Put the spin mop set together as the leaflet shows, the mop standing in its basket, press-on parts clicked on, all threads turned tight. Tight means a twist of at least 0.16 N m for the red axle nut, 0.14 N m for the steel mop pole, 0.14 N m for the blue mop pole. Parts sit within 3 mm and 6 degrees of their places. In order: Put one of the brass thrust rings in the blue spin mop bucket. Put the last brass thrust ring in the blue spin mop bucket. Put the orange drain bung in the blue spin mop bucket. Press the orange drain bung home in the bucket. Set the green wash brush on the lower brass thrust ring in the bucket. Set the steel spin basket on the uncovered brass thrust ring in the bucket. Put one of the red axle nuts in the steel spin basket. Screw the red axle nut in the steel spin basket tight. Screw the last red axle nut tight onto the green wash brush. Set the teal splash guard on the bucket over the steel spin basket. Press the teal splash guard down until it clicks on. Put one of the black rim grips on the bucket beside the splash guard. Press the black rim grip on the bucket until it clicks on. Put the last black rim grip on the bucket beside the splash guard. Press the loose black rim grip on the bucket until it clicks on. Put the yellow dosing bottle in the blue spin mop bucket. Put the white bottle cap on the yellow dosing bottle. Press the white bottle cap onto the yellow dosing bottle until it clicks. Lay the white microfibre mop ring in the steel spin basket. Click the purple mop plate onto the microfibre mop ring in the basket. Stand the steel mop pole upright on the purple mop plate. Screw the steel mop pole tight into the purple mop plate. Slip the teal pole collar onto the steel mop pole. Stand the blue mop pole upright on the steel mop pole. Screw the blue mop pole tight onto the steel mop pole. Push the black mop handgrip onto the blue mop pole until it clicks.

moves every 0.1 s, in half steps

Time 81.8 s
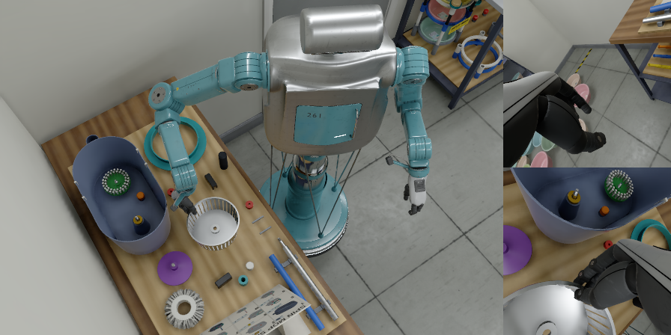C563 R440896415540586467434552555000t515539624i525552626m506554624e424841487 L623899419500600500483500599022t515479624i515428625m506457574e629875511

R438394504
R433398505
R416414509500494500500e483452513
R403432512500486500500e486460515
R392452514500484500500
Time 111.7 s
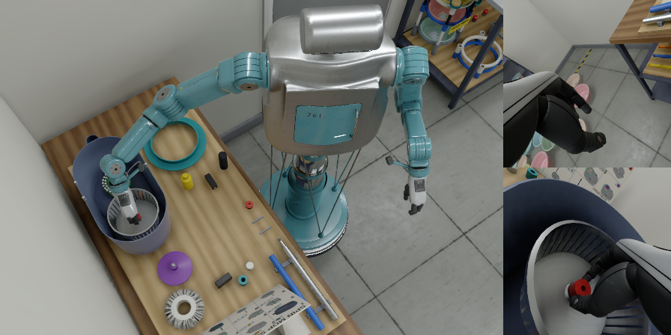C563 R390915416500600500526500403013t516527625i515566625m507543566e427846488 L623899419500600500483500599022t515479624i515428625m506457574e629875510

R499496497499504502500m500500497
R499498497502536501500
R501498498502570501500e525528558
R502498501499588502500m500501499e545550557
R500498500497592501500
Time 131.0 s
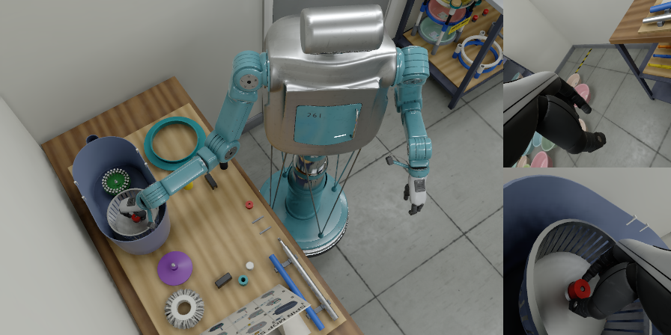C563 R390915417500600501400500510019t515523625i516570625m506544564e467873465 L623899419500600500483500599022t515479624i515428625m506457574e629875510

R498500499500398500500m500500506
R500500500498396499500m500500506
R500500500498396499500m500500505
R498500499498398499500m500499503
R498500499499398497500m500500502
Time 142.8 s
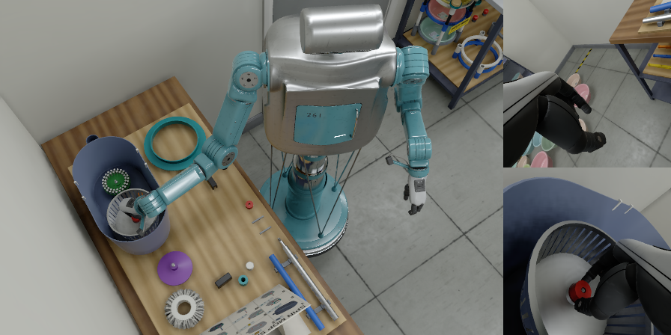C563 R390915416500600500412500547012t508527624i515564625m506545563e466868455 L623899419500600500483500599022t515479624i515428625m506457574e629875511

R503500502500522500500
R503500502500526500500
R502500501500526500500t518527490i502476491
R502500501501518498500
R498498496498508499500t515526490i503478492
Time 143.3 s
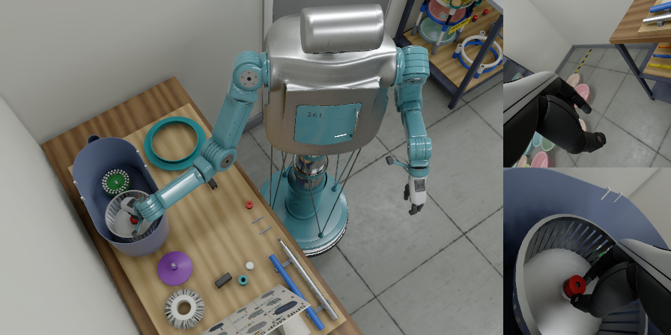C563 R391915417500600500421500561004t520533623i516559624m506545563e465866451 L623899419500600500483500599022t515479624i515428625m506457574e629875511

Rt498521492i504479491
Rt494512496i502489495
hold
Rt493493504i498507504m500499512
R500502500t494496504
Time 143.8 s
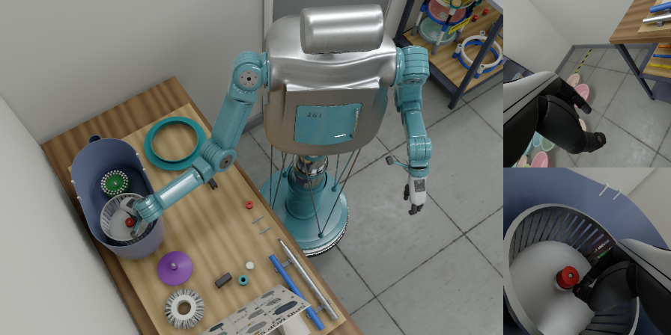C563 R390915416500600500422500562000t521542621i517552622m506544565e464865450 L623899419500600500483500599022t515479624i515428625m506457574e629875511

Rt494497503i499505503
Rt498502501i500499501
Rt499505500
R500496500t500492500i499506500
R500492500t500485500i499513500
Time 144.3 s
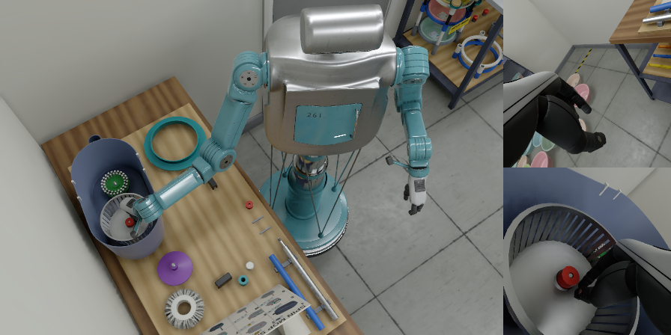C563 R390915417500600500422500562000t515540624i516555625m506544575e464865451 L623899419500600500483500599022t515479624i515428625m506457574e629875511

R500488500t500493500i499505500
R500484500t500494500i500506500
R498480499500492500500t500492500i500508500
R496482495500476500500t500488500i500512500
R493484496502462501500e499518532
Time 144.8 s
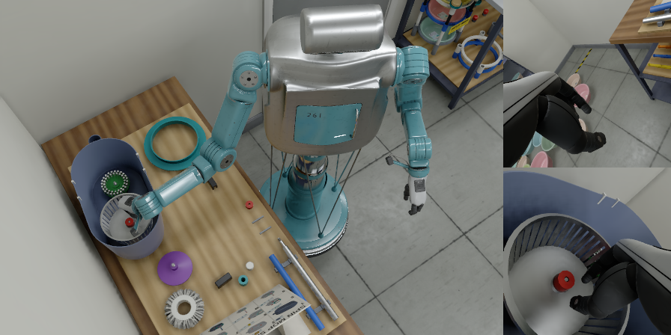C563 R389911416500600500417500556018t515524624i515570625m506544575e465866452 L623899419500600500483500599022t515479624i515428625m506457574e629875511

R492486495502452501500
R490490494500448500500
R490496494498448499500
R490498494500448500500
R490500494500448500500
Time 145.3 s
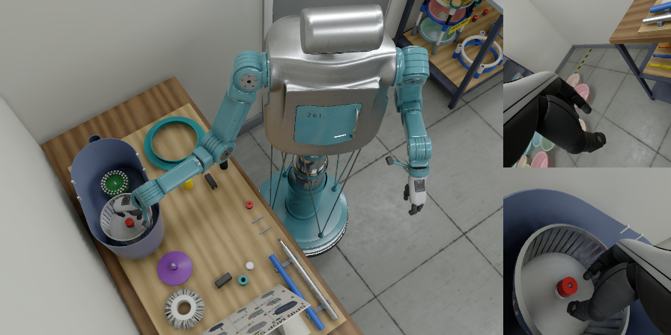C563 R387909414500600500401500513026t515518624i515575625m506544575e463871463 L623899419500600500483500599022t515479624i515428625m506457574e629875510

R491500492500448500500
R490500494500448500500
R490498494498454499500
R492500495498462499500
R495500497499472502500
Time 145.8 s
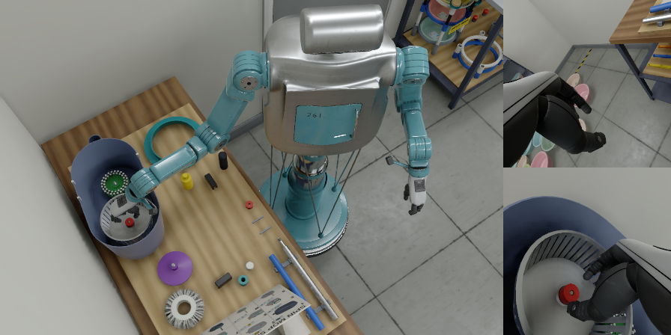C563 R384908413500600500405500469026t515518624i515575625m506544575e458871472 L623899419500600500483500599022t515479624i515428625m506457574e629875510

hold
hold
hold
hold
R501514498501500498500
R502528497t500501500
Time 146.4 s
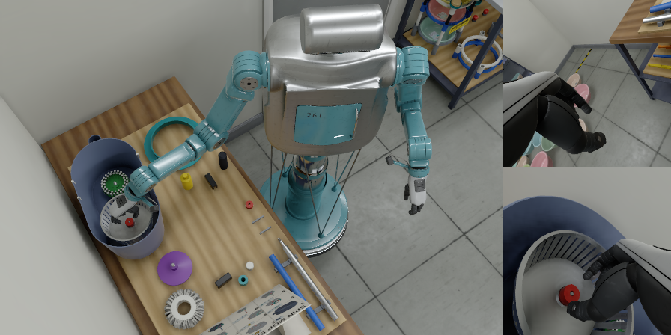C563 R384910412500600500407500464026t515518624i515575625m506544575e457871473 L623899419500600500483500599022t515479624i515428625m506457574e629875510

R502532497t500506499i500495499m500500499
R501528498t500502500i500498500
R502518501498500499500t500506499i500495499
Rt500499500i500501500
hold
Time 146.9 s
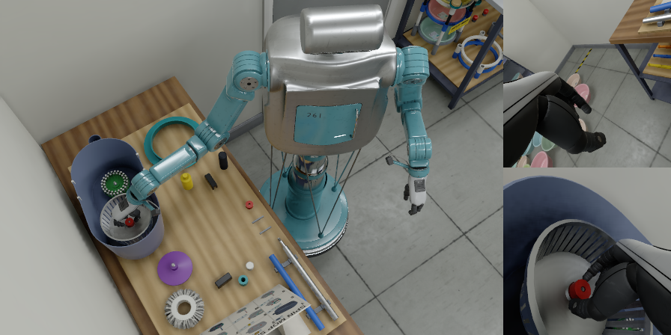C563 R385915412500600500407500464019t515523624i515571625m506544574e458871473 L623899419500600500483500599022t515479624i515428625m506457574e629875511

Rt500500501i500500501
Rt500503501i500497501
Rt500504500
Rt500505500i500494500
Rt500505500i500494500
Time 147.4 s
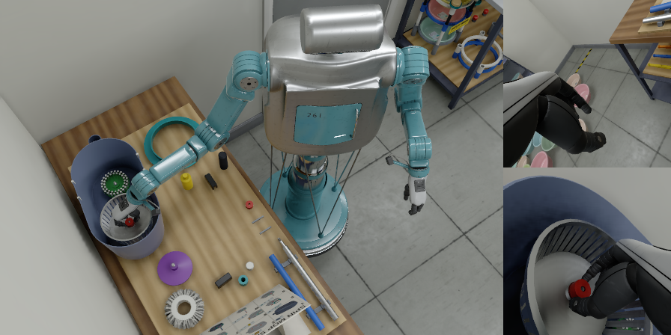C563 R385915412500600500407500464016t515525625i516568626m506544574e458871473 L623899419500600500483500599022t515479624i515428625m506457574e629875511

Rt499500500i500494500
Rt500503499i500496499
Rt501509497i501491497m500500498
Rt502516496i502486495m500500497
Rt501517496i502484495m500500497
Rm500500497
Rm500500497
Rt502515496m500500497
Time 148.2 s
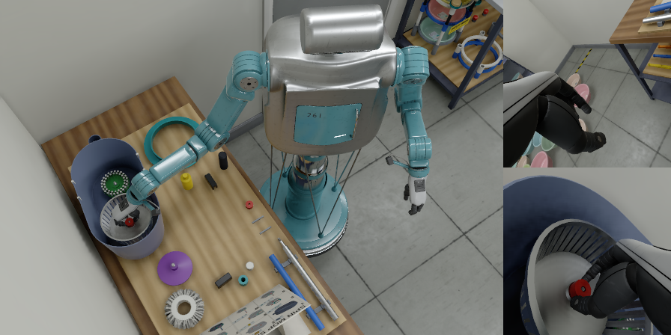C563 R385915412500600500407500464013t515527624i515566625m506544570e458871473 L623899419500600500483500599022t515479624i515428625m506457574e629875511

Rm500500497
hold
Rm500500497
R506498506
R511498509
R516500512m500501498
